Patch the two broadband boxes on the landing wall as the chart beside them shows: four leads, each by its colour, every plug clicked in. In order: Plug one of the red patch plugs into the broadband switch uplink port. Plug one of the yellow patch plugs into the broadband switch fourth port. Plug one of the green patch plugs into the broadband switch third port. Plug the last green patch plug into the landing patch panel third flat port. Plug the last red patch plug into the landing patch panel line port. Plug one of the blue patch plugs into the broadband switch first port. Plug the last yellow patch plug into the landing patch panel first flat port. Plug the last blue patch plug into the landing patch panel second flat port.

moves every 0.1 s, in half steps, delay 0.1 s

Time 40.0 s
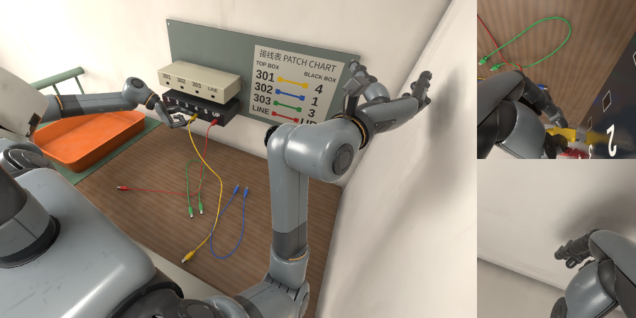C543 R569537350522474594597511480096t517487622i529606623m506607625r482607621e533635291 L461625443598505518495412548000t514463622i524443625m506455563r486457557e355588381

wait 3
Lt514470485
Lt516471485
hold
Lt515470485
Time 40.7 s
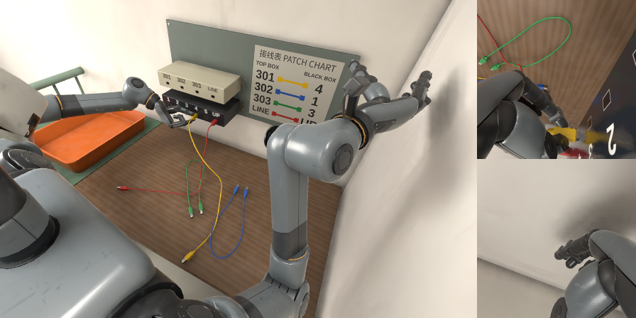C543 R569537350522474594597511480096t517487622i529606623m506607625r482607621e533635291 L461624443598504518495412548000t518464622i524443625m506455563r486457557e355588381

L508500510499498498500i497535479
hold
hold
hold
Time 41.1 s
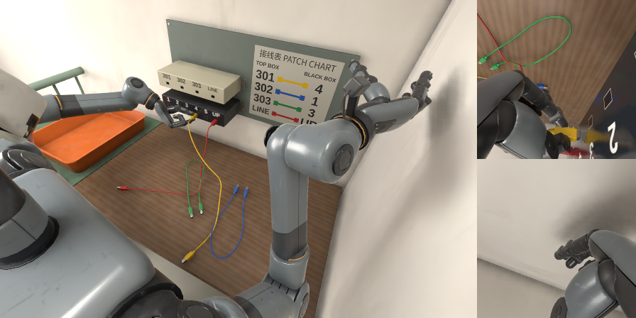C543 R569537350522474594597511480096t517487622i529606623m506607625r482607621e533635291 L461624443598504519495412548000t518465622i524443625m506455563r486457557e355588381

hold
L508502512
L509502514
L512502517
L513502519
L515502520
L516502522
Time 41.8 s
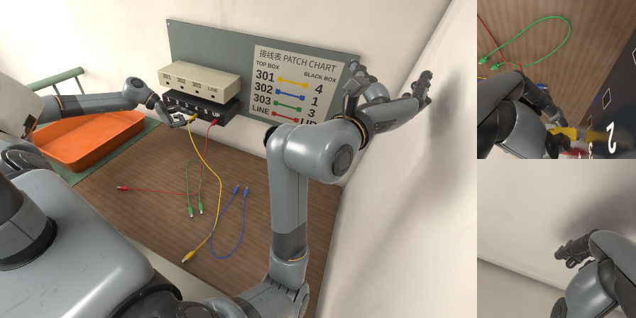C543 R568536349522474594597511480096t517487622i529606623m506607625r482607621e533635291 L461624443598504518495412548000t518464622i524443625m506455563r486457557e356588381

L516502522
hold
hold
L518504521
L520504521
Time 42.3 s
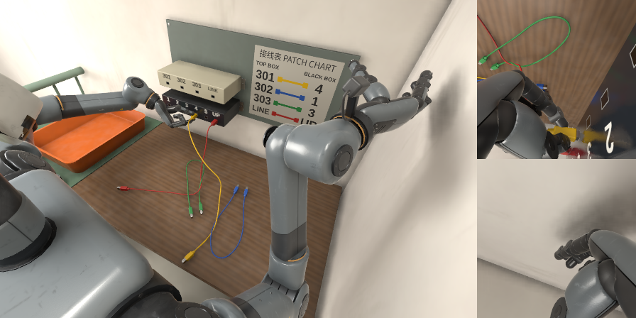C543 R568536349522474594597511480096t517487622i529606623m506607625r482607621e533635291 L461624444598504519495412548000t518464622i524443625m506455563r486457557e356589381

L520504516
hold
hold
hold
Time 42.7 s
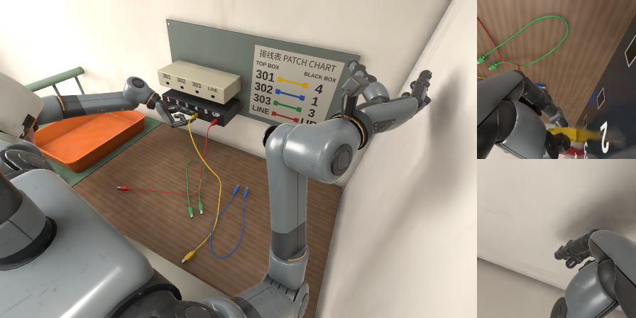C543 R568536350522474594597511480096t517487622i529606623m506607625r482607621e533635291 L461624444598504519494412548000t518464622i524443625m506455563r486457557e356589382

L516504511t504483494i498519492
L514504510t500501500i500501500
L512504504i500499500
L509502497t502502500i500498500
L502502489t502501500i500498500e496490499
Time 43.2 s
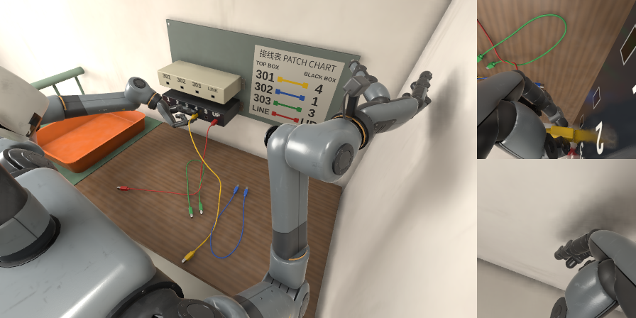C543 R570537351522474594597511480096t517487622i529606623m506607625r482607621e533635291 L463625444598504519494412548004t517469623i525441625m506455563r486457557e356589382

R497498499 L494500487t501501500i500497500
L490500491t501506500i501492500m500501504r500501504
L488502496t500507500i501492500m500502507r500502506
L483500493m500502507r500502507
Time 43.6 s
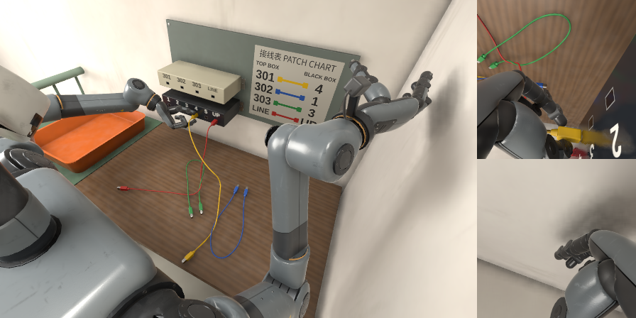C543 R569537351522474594597511480096t517487622i529606623m506607625r482607621e533635291 L461625443598504519494412548013t518475623i525433625m506457568r487459562e354587380

L473500488t499502500m500500506r500501505
L459500474m500499505r500501504
L449500460t499499501r500500502
R499500496 L449502448504506501500
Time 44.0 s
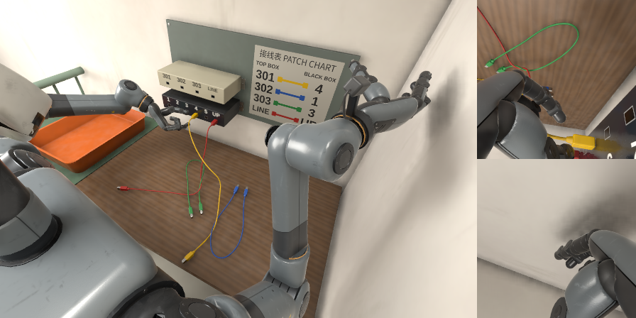C543 R569537351522474594597511480096t517487622i529606623m506607625r482607621e533635291 L453625438598504520494413548015t517476623i525432625m506456574r487460566e348579374

R501500497 L452506440508512499500t500499500m500500501
L463512439513522500500
L472516442519532500500
L480520448527542497500
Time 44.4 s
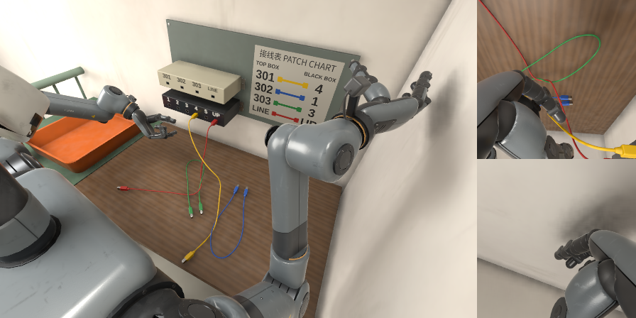C543 R569537350522474594597511480096t517487622i529606623m506607625r482607621e533635291 L443628423600502501501407537014t517475623i525432625m506456575r487460566e346564367

L487522449530548496500
L494522451532550495500
L497522453534550495500
L499522452536548494500
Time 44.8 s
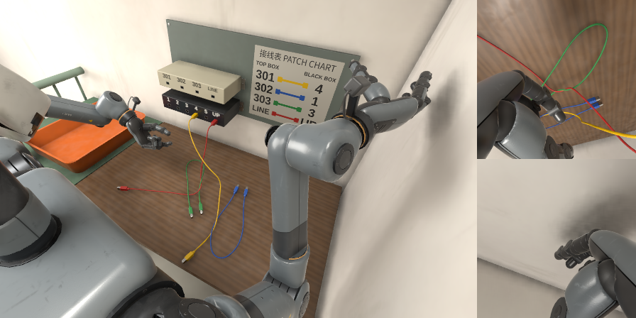C543 R569537351522474594597511480096t517487622i529606623m506607625r482607621e533635291 L442633411594502465506401511014t517475623i525432625m506456575r487460566e346567368

L501522453536548494500
L504524454537546492500
L505524458539544489500
L506524460539544489500
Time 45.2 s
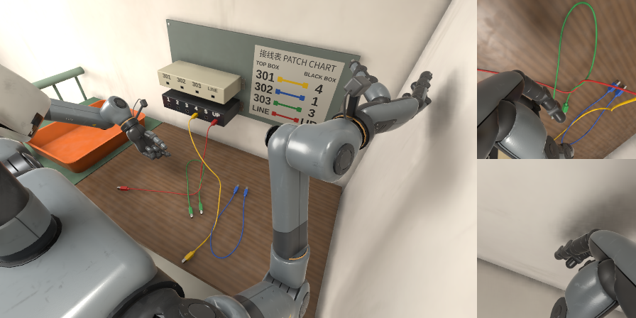C543 R569537351522474594597511480096t517487622i529606623m506607625r482607621e533635291 L442638400577510437497402482014t517475623i525432625m506456575r487460566e345571369

L509524463540544488500
L514526466542540488500
L516526467542538486500e499510503
L518526471544536485500e501508504
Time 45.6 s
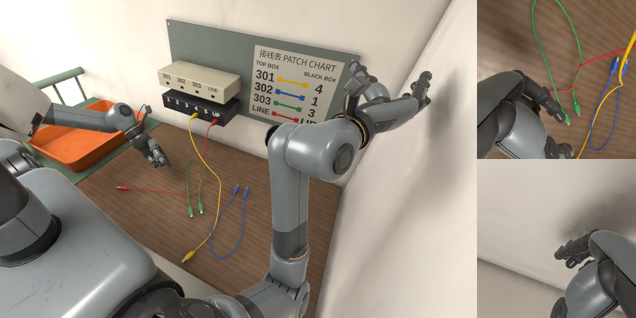C543 R569537351522474594597511480096t517487622i529606623m506607625r482607621e533635291 L443644393559523422481411459014t517475623i525432625m506456575r487460566e345575370

L523526473546532487500
L525528479551528487500
L529530486552526487500
L533532491554522490500
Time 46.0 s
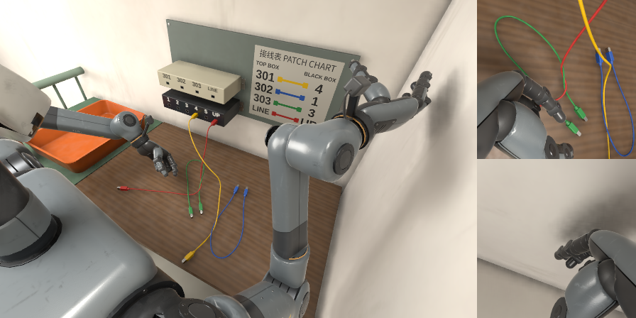C543 R569537350522474594597511480096t517487622i529606623m506607625r482607621e533635291 L448651388544547423460434437014t517475623i525432625m506456575r487460566e345577370

L534532495554518492500
L534538495551514494500
L532544489547512495500
L526546483537512496500
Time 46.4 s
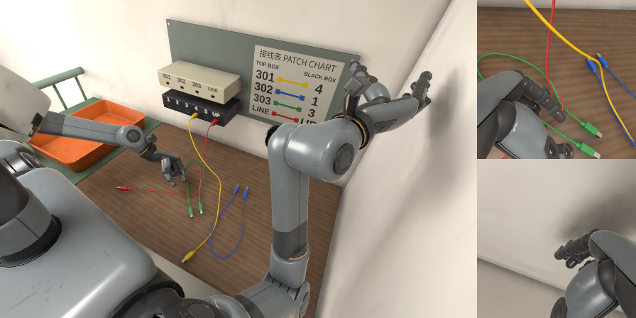C543 R569537351522474594597511480096t517487622i529606623m506607625r482607621e533635291 L456662387539572443447467422014t517475623i525432625m506456575r487460566e346583372

L519544481527512499500
L509536484517510501500
L504522488511506501500
L502510493
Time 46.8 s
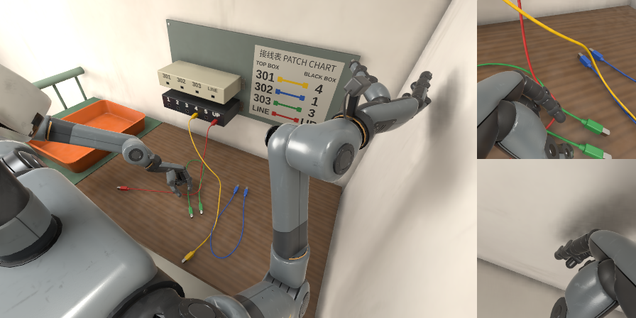C543 R569537351522474594597511480096t517487622i529606623m506607625r482607621e533635291 L458668384536578449442476422014t517475623i525432625m506456575r487460566e347589374

hold
hold
L500500500500502500500
hold
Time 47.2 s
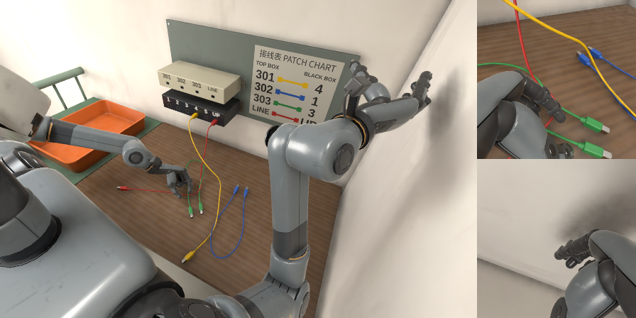C543 R569537351522474594597511480096t517487622i529606623m506607625r482607621e533635291 L458669384535579449441476422014t517475623i525432625m506456575r487460566e348589374

hold
L505506490500504500500
L512514479500512500500
L523522467498518501500
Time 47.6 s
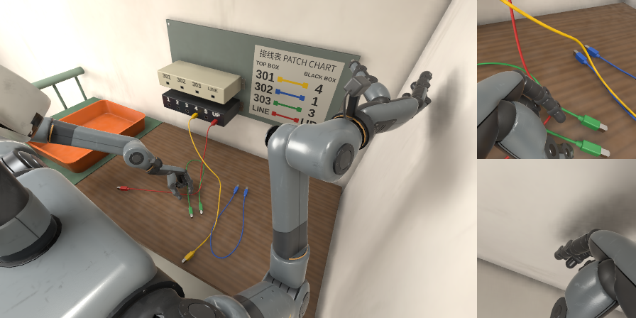C543 R569537350522474594597511480096t517487622i529606623m506607625r482607621e533635291 L460671381532579447437476426014t517475623i525432625m506456575r487460566e348591374

L527526461498522501500
L523528469500518500500
L514524480500512500500
L505522490
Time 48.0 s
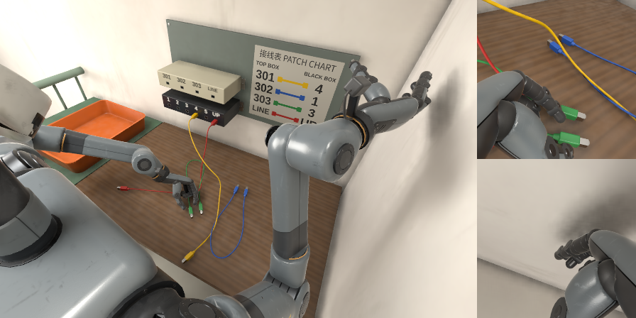C543 R569537351522474594597511480096t517487622i529606623m506607625r482607621e533635291 L464676375525578443428476435014t517475623i525432625m506456575r487460566e352601376

L501520496500502500500
L498516501
L500510500
L500506500
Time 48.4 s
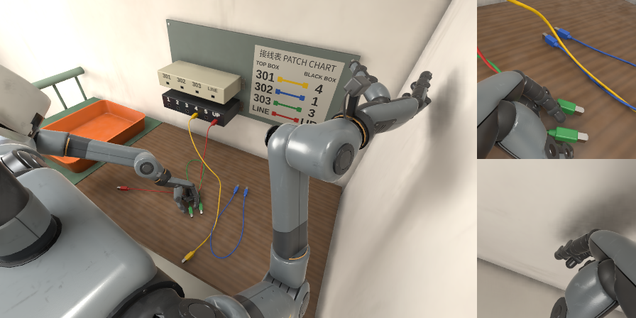C543 R569537351522474594597511480096t517487622i529606623m506607625r482607621e533635291 L464679374525578443428476435014t517475623i525432625m506456575r487460566e352603376

hold
Lr500500501
L500500500
hold
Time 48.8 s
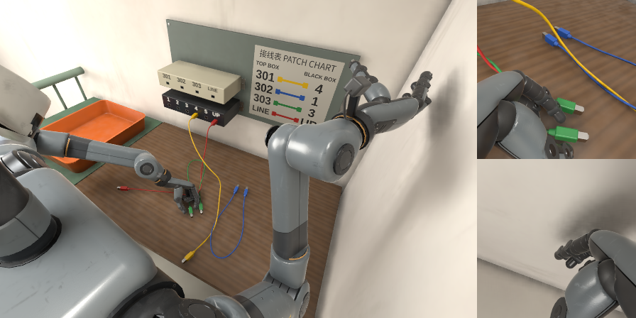C543 R569537350522474594597511480096t517487622i529606623m506607625r482607621e533635291 L464679374525578443428476435014t517475623i525432625m506456575r487460567e352603376

Lt500498500i500503500
Lt500496500i500505500
Lt500496500i500506500
Lt500496500i500506500
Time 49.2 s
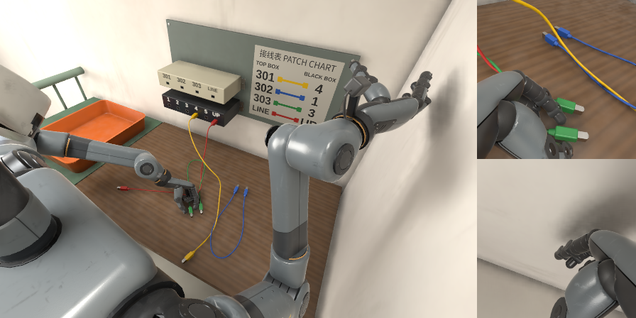C543 R569537351522474594597511480096t517487622i529606623m506607625r482607621e533635291 L464679374525578443428476435009t517472623i525437625m506456575r487460567e352603376

L500500500t500497500i500506500
Lt500497500i500506500
Lt500496500i500506499
Lt500498500i500504499
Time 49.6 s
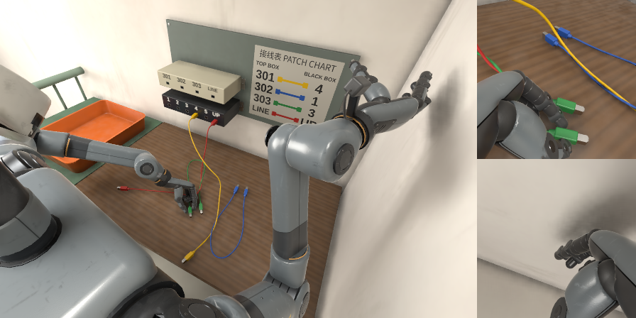C543 R569537351522474594597511480096t517487622i529606623m506607625r482607621e533635291 L464679374525578443428476435003t517469624i524442626m506456575r487460567e352603376

Lt501492498i499509497m500500498r500500498
Lt502486496i499515494m500500497r500500497
Lt502485495i499516493m500500497r500500497
Li499515494m500500497r500500497
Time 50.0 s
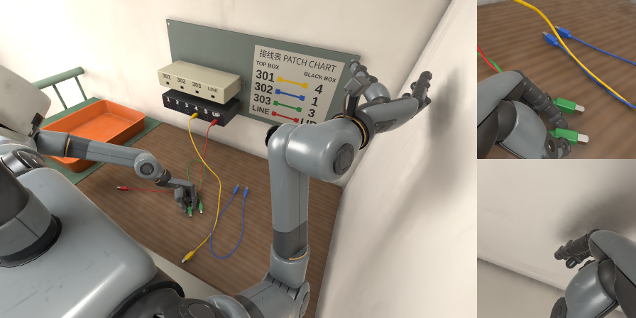C543 R569537351522474594597511480096t517487622i529606623m506607625r482607621e533635291 L464679374525578443428476435001t516468623i524445625m506456572r487460564e352603376

Lm500500497r500500497
Lm500500497r500500497
Lm500500497r500500497
hold
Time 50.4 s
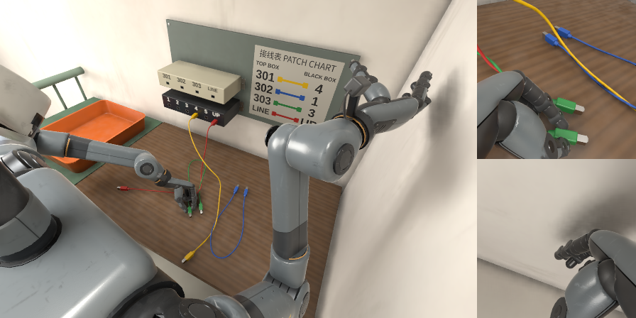C543 R569537351522474594597511480096t517487622i529606623m506607625r482607621e533635291 L464679374525578443428476435001t516468623i524445625m506456567r487459560e352603376

Lm500500497r500499497
hold
Lm500500497r500499498
hold
Lm500499498r500499499
hold
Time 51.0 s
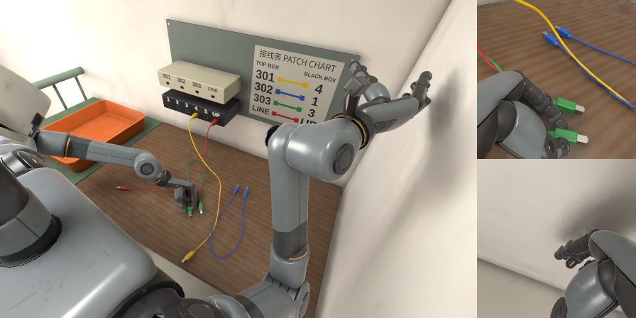C543 R569537351522474594597511480096t517487622i529606623m506607625r482607621e533635291 L464679374525578443428476435001t516468623i524445625m506456564r487458557e352603376

hold
L500492500
L500482500
L501466502498498501500
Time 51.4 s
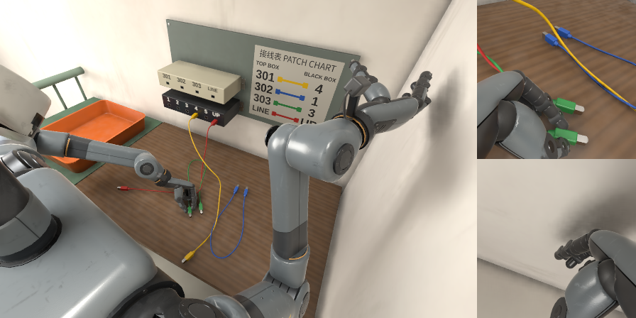C543 R569537351522474594597511480096t517487622i529606623m506607625r482607621e533635291 L464678374525578443428476435001t516468623i524445625m506455563r486457557e352602376

L497452505496496501500
L494434513490490501500
L490420520481482500500
L485412530471474501500
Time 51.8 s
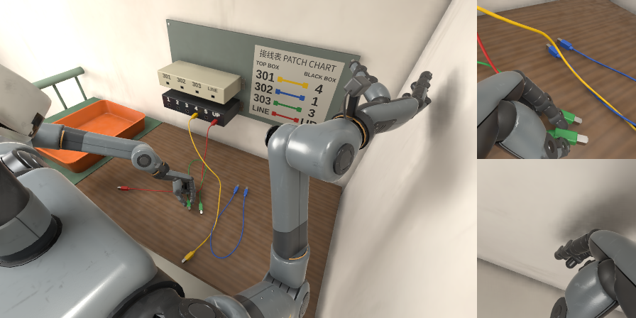C543 R569537351522474594597511480096t517487622i529606623m506607625r482607621e533635291 L463664377530574439434470431001t516468623i524445625m506455563r486457557e349593375

L481410538463468502500
L479414543459464503500
L477418546459462503500
L477424546458462501500
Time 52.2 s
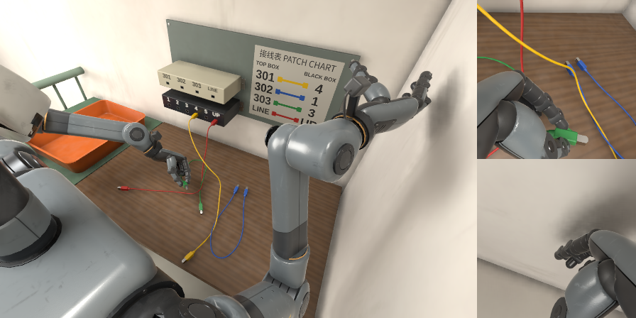C543 R569537351522474594597511480096t517487622i529606623m506607625r482607621e533635291 L459647385543559431451451428001t516468623i524445625m506455563r486457557e346578372

L479432543458462501500
L479438543456462502500
L477444544456462502500
L479452543458460501500
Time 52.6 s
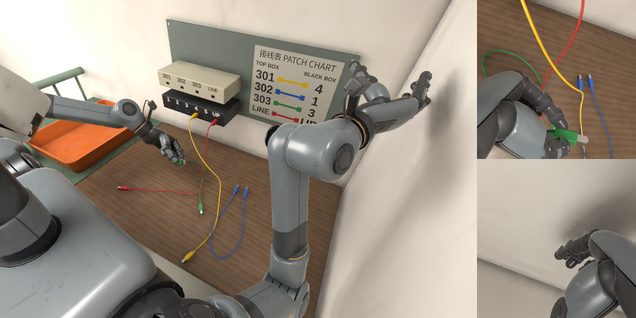C543 R569537351522474594597511480096t517487622i529606623m506607625r482607621e533635291 L455631394562538431473428436001t516467623i524445625m506455563r486457557e347563367

L478458541459460503500e509452482
L477464539459462503500
L477470539458462501500
L477480539458462501500
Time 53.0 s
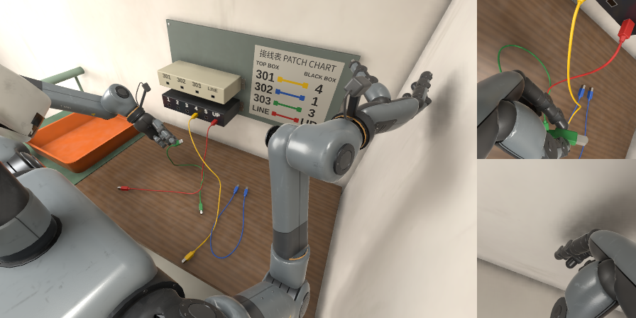C543 R569537351522474594597511480096t517487622i529606623m506607625r482607621e533635291 L451621405582518446493409460001t516467623i524445625m506455563r486457557e349554364

L479484539459462503500
L479490539459462503500
L479496539458462501500
L479504539458460501500
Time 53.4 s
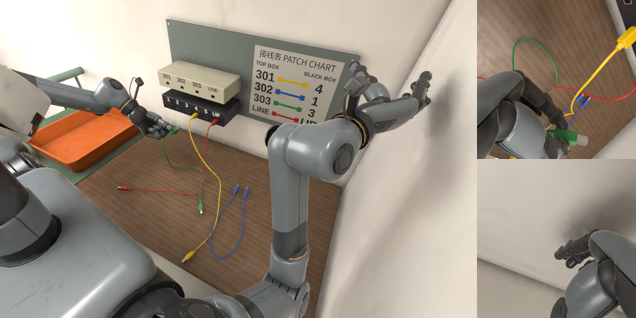C543 R569537350522474594597511480096t517487622i529606623m506607625r482607621e533635291 L447618414595507468503401490001t516467623i524445625m506455563r486457557e349553363

L481510538459460503500
L481516538459462503500
L481520538459462503500
L488522540461462503500
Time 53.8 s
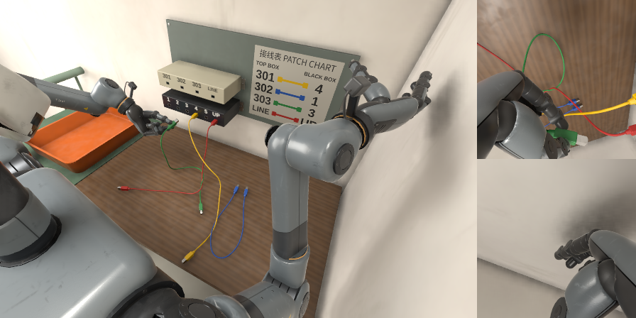C543 R569537351522474594597511480096t517487622i529606623m506607625r482607621e533635291 L443621424600504496505403523001t516467623i524445625m506455563r486457557e349555365

L496520544463466502500
L501516546469470502500
L506510542475476502500
L509502533484484501500
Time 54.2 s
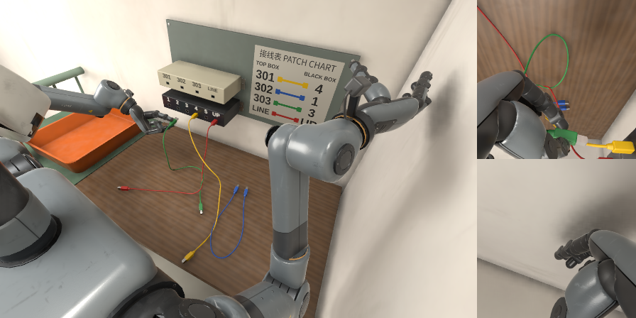C543 R569537351522474594597511480096t517487622i529606623m506607625r482607621e533635291 L443625434598507517499411545001t515467623i524445625m506455563r486457557e345570369

L510500522492490501500
L508500510496496501500
hold
hold
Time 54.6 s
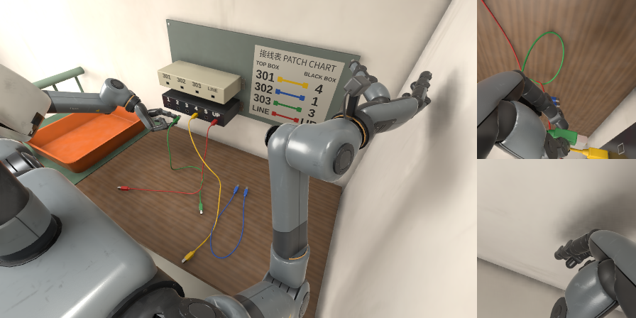C543 R569537351522474594597511480096t517487622i529606623m506607625r482607621e533635291 L444625437597509521497413549001t515467623i524445625m506455563r486457557e346575370

hold
L503498508497502499500
L508498516496502499500
R500500500 L513498527494504500500
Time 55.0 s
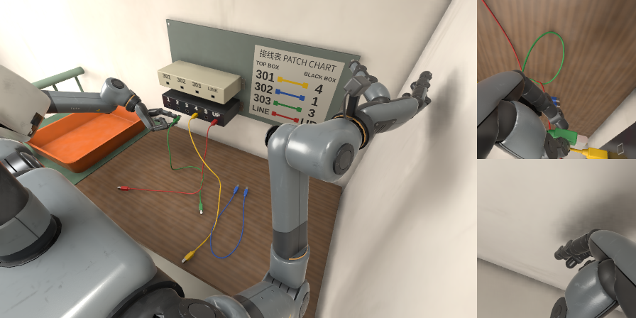C543 R569537350522474594597511480096t517487622i529606623m506607625r482607621e533635291 L445625439598509520498414550001t515467623i524444625m506455563r486457557e346579372

L518500534492508501500
L518500528492508501500
L513500519494504502500
L507498508
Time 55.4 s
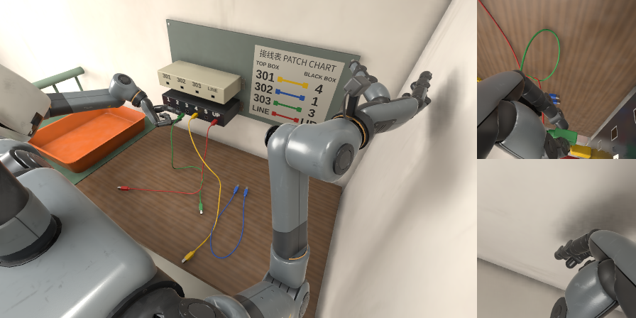C543 R569537351522474594597511480096t517487622i529606623m506607625r482607621e533635291 L448625445598511515501417555001t515467623i524444625m506455563r486457557e352588378

L503498501500500500500
L500500500
hold
hold
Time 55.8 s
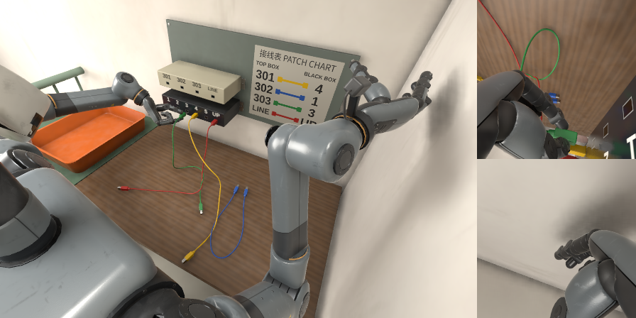C543 R569537350522474594597511480096t517487622i529606623m506607625r482607621e533635291 L449625445598511514501417555001t515467623i524444625m506455563r486457557e353588379

L500498500501500502500
L501498502
L502498506499498503500
L503500508499498503500
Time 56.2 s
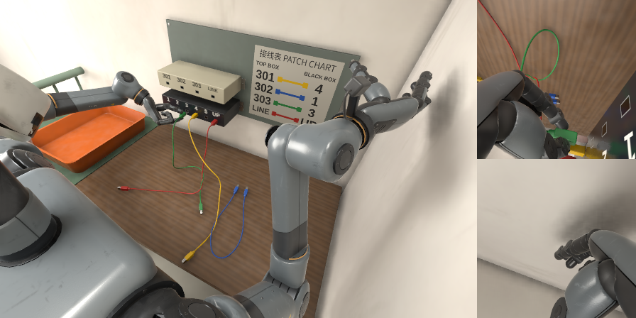C543 R569537350522474594597511480096t517487622i529606623m506607625r482607621e533635291 L449625445598512515502417555001t515467623i524444625m506455563r486457557e353588379

L505498509
L505500509
L505500509
L505500509
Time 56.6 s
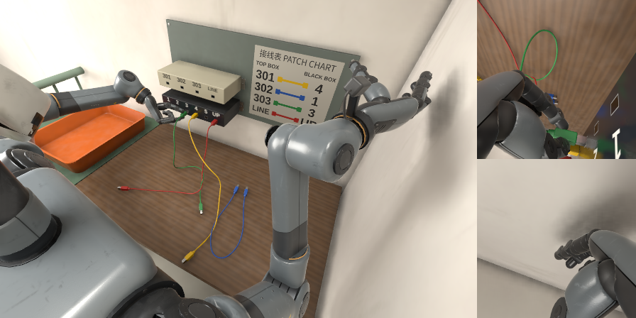C543 R569537350522474594597511480096t517487622i529606623m506607625r482607621e533635291 L450625447598513515502417555001t515467623i524444625m506455563r486457557e355589381

L506500511
L506500511
hold
hold
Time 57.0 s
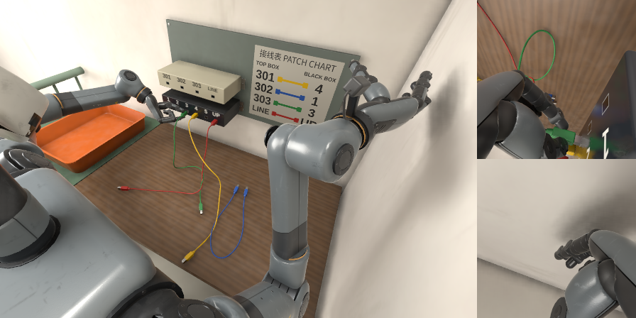C543 R569537350522474594597511480096t517487622i529606623m506607625r482607621e533635291 L450625449598513515502417555000t514466622i524444625m506455563r486457557e356590381

hold
L505498503t506484495i498519491
Lt508474490i498529484m500500501
L506498504t508468486i497534479
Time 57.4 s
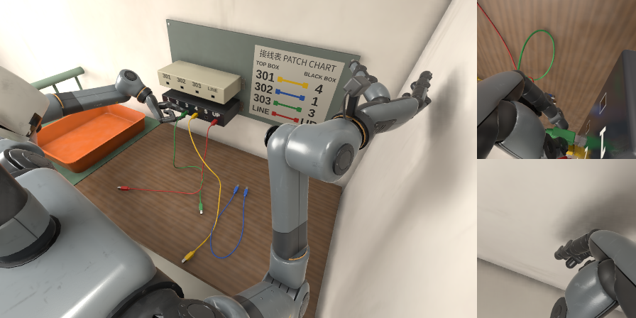C543 R569537350522474594597511480096t517487622i529606623m506607625r482607621e533635291 L450625449598513515502417555000t514466622i524445625m506455563r486457557e356590381

L508498504
L508498506i497535478
L509496508t510469485m500500499
L509496508
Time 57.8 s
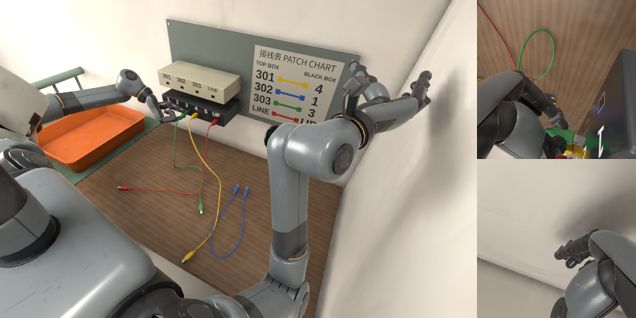C543 R569537350522474594597511480096t517487622i529606623m506607625r482607621e533635291 L451625449598513515502417556000t513464622i524445625m506455564r486457557e357590382

hold
hold
Lt516472487i497535479
Lt517472487
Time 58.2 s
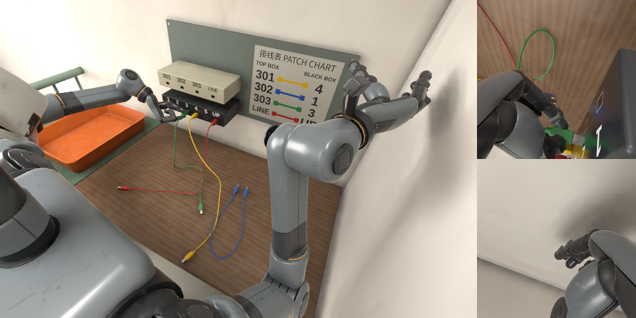C543 R569537350522474594597511480096t517487622i529606623m506607625r482607621e533635291 L451625449598513515503417556000t514464622i524444625m506455563r486457557e357590382

hold
Lt515471486i497535478
hold
hold
